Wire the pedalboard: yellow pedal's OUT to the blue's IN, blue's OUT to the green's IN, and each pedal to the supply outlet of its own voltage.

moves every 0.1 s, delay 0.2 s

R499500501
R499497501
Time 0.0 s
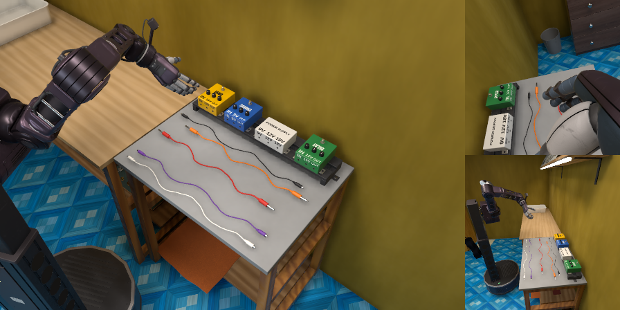C547 R472673487553557562552536422081t513490603i518589604m503590605r489590602l476588586e428623416

R499491501e500492499
R499482500e500484499
R498475500e500478499
R498472500e499477499
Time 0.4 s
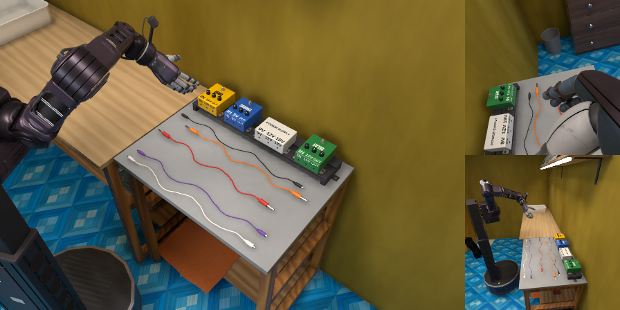C547 R472669487553557562552536422081t513490603i518589604m503590605r489590602l476588586e428620416

R499474501e500477499
R499477501e501478500
R499477501e501478500
R499478501e501478500
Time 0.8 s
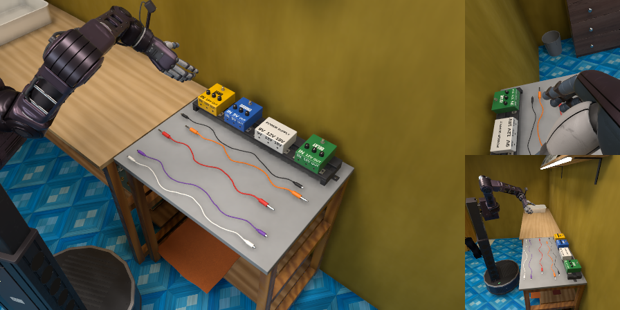C547 R472660487553558562552536422081t513490603i518589604m503590605r489590602l476588586e428612415

R499480501e501479500
R499485501e503480501
hold
hold
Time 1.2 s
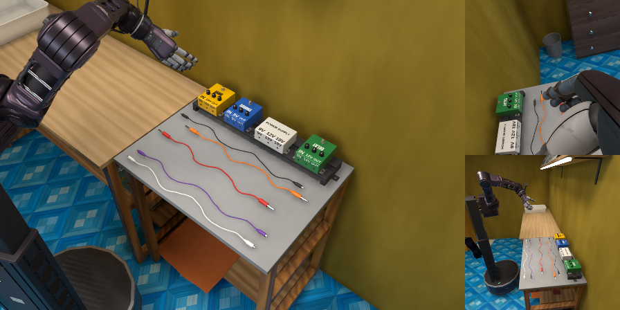C547 R472651487553557562552536422081t513490603i518589604m503590605r489590602l476588586e428603416

R499500500
hold
hold
R498499501
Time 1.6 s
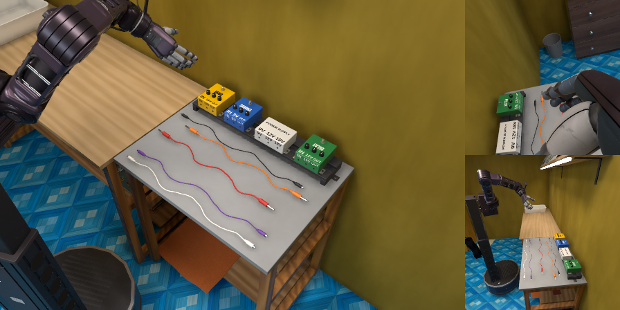C547 R472651487553558562552536422081t513490603i518589604m503590605r489590602l476588586e428600416

B499499501
B497494506
B495487513
B492480519
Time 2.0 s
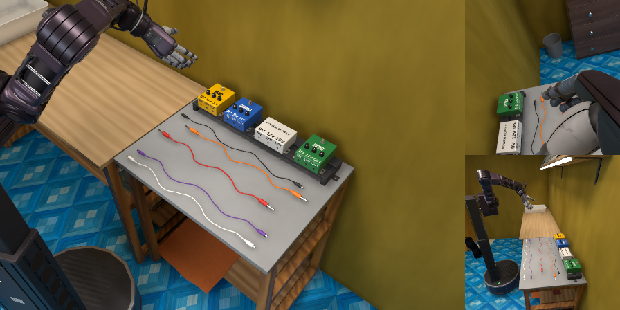C547 R472650488553557562552536423081t513490603i518589604m503590605r489590602l476588586e429600416

B489473526
B486467532
B485462537
B483457542
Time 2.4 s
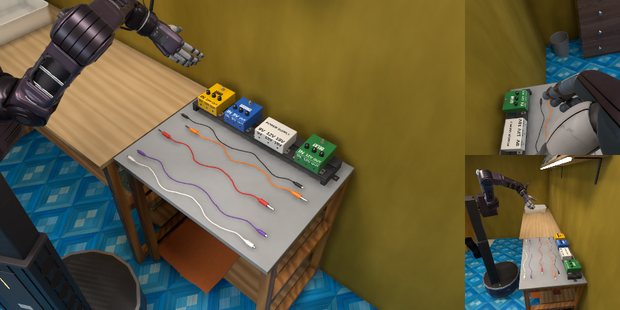C547 R477650490548558566558536427081t513490603i518589604m503590605r489590602l476588586e439600415

B481451547
B479447552
B478443555
B477441557
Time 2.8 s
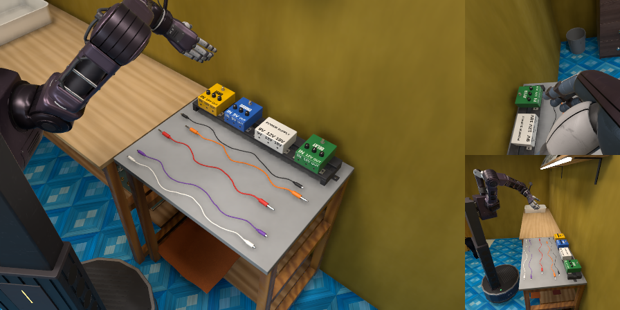C547 R484650495540557571566536434081t513490603i518589604m503590605r489590602l476588586e453600416

B477439559
B477437561
B477437561
B477439559
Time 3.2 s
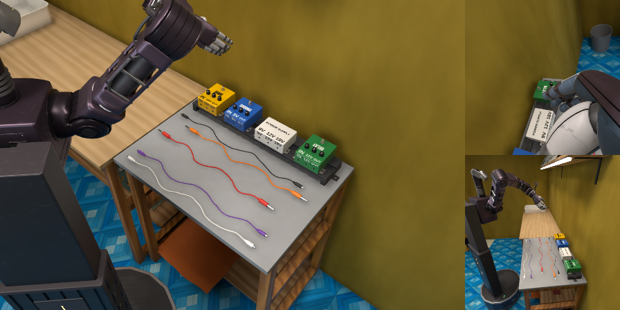C547 R494650504527557577576536446081t513490603i518589604m503590605r489590602l476588586e475600421

B476439559
B478442556
B479444554
B480447551
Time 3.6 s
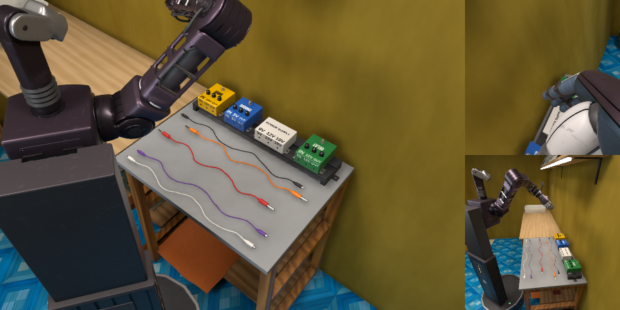C547 R503650516512557581585536462081t513490603i518589604m503590605r489590602l476588586e503600433

B481453546
B483458542
B485464536
B487468530
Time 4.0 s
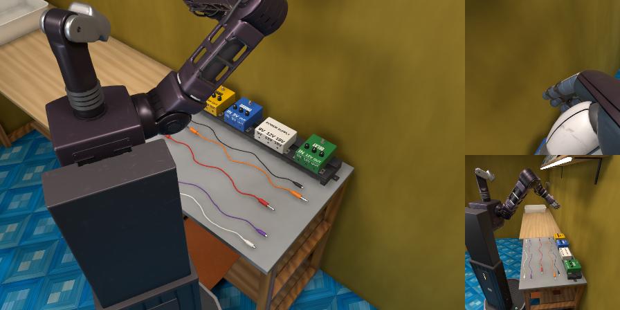C547 R508651526500558582590536474081t513490603i518589604m503590605r489590602l476588586e520600444

B489475524
B493482518
B495488512
hold
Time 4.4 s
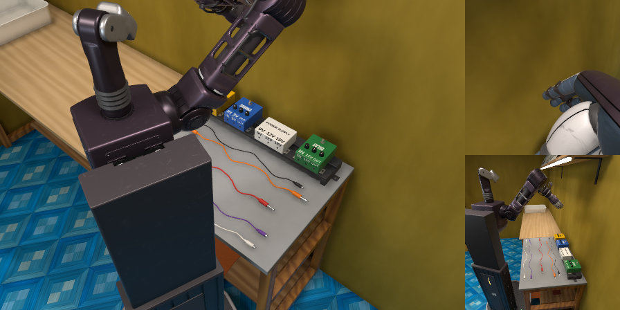C547 R510651532494558582591536481081t513490603i518589604m503590605r489590602l476588586e528600450

hold
hold
hold
hold
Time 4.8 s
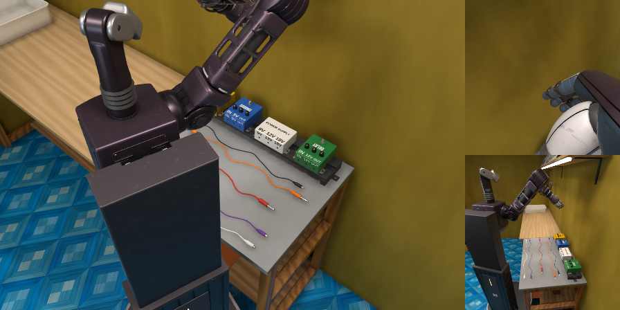C547 R509650532494557582592536482081t513490603i518589604m503590605r489590602l476588586e529600451

hold
hold
hold
hold
